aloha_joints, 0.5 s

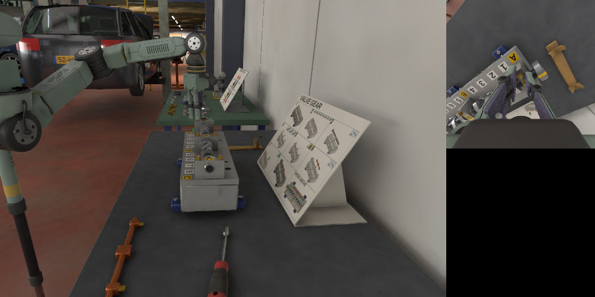R joints -71 116 87 77 66 98 27, 721 273 180, 0 0 -100, 58 82 0, 16. Torso joints 600. Base. Camera 729 -797 418, 8 94 -33, 100 -8 2
[-1.237, 2.020, 1.511, 1.341, 1.144, 1.718, 0.466, 0.14, 0.600, 0.000, 0.000, 0.000]

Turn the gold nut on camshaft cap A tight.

[-1.236, 2.015, 1.506, 1.345, 1.152, 1.725, -0.697, 0.14, 0.602, 0.000, 0.000, 0.000]
